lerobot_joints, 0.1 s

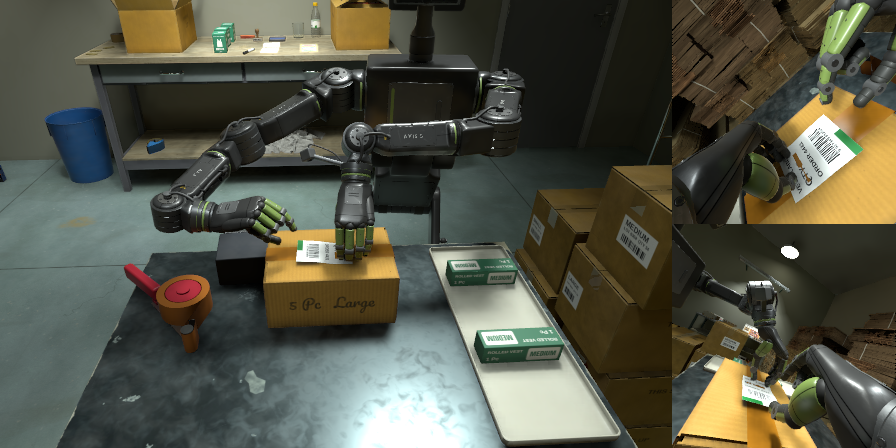R joints 72 45 -67 35 -23 102 94, 527 -293 176, -12 73 -67, 13 68 72, 21, tips 15 22 125, 15 72 126, 6 44 74, -10 40 66, -21 39 59. L joints 91 -11 -91 71 55 -83 85, 514 -169 134, -1 -2 -100, -100 0 1, 23, tips 15 -29 123, 21 -66 124, 4 -67 124, -13 -70 121, -27 -72 109. Torso joints 372. Base. Camera 1297 -122 680, -85 -7 -53, -8 100 0
{"right_j1.pos": 71.6, "right_j2.pos": 44.7, "right_j3.pos": -67.2, "right_j4.pos": 35.4, "right_j5.pos": -22.7, "right_j6.pos": 101.6, "right_j7.pos": 93.7, "right_grip.pos": 22, "right_thumb_x.pos": 15.4, "right_thumb_y.pos": 21.9, "right_thumb_z.pos": 124.7, "right_index_x.pos": 15.3, "right_index_y.pos": 71.6, "right_index_z.pos": 125.5, "right_middle_x.pos": 6.2, "right_middle_y.pos": 43.9, "right_middle_z.pos": 74.3, "right_ring_x.pos": -9.7, "right_ring_y.pos": 40.3, "right_ring_z.pos": 65.7, "right_little_x.pos": -21.0, "right_little_y.pos": 39.2, "right_little_z.pos": 59.2, "left_j1.pos": 90.8, "left_j2.pos": -11.0, "left_j3.pos": -90.9, "left_j4.pos": 70.6, "left_j5.pos": 54.9, "left_j6.pos": -83.4, "left_j7.pos": 84.6, "left_grip.pos": 24, "left_thumb_x.pos": 15.4, "left_thumb_y.pos": -29.1, "left_thumb_z.pos": 123.5, "left_index_x.pos": 20.6, "left_index_y.pos": -66.1, "left_index_z.pos": 124.5, "left_middle_x.pos": 4.3, "left_middle_y.pos": -67.3, "left_middle_z.pos": 124.3, "left_ring_x.pos": -12.9, "left_ring_y.pos": -70.3, "left_ring_z.pos": 121.4, "left_little_x.pos": -27.4, "left_little_y.pos": -71.6, "left_little_z.pos": 109.1, "t1.pos": 372.0, "forward.pos": 0.0, "left.pos": 0.0, "turn_left.pos": 0.0}

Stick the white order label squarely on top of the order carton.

{"right_j1.pos": 72.6, "right_j2.pos": 43.9, "right_j3.pos": -67.3, "right_j4.pos": 33.1, "right_j5.pos": -23.0, "right_j6.pos": 103.1, "right_j7.pos": 93.8, "right_grip.pos": 22, "right_thumb_x.pos": 15.4, "right_thumb_y.pos": 22.0, "right_thumb_z.pos": 124.7, "right_index_x.pos": 15.4, "right_index_y.pos": 71.5, "right_index_z.pos": 125.7, "right_middle_x.pos": 6.2, "right_middle_y.pos": 44.0, "right_middle_z.pos": 74.5, "right_ring_x.pos": -9.7, "right_ring_y.pos": 40.4, "right_ring_z.pos": 64.9, "right_little_x.pos": -21.5, "right_little_y.pos": 39.3, "right_little_z.pos": 58.7, "left_j1.pos": 89.9, "left_j2.pos": -11.3, "left_j3.pos": -91.6, "left_j4.pos": 70.2, "left_j5.pos": 55.0, "left_j6.pos": -83.1, "left_j7.pos": 84.5, "left_grip.pos": 30, "left_thumb_x.pos": 15.4, "left_thumb_y.pos": -25.2, "left_thumb_z.pos": 124.4, "left_index_x.pos": 20.6, "left_index_y.pos": -68.4, "left_index_z.pos": 125.3, "left_middle_x.pos": 4.3, "left_middle_y.pos": -69.4, "left_middle_z.pos": 125.3, "left_ring_x.pos": -12.9, "left_ring_y.pos": -70.6, "left_ring_z.pos": 121.4, "left_little_x.pos": -27.3, "left_little_y.pos": -71.4, "left_little_z.pos": 109.1, "t1.pos": 371.7, "forward.pos": 0.0, "left.pos": 0.0, "turn_left.pos": 0.0}
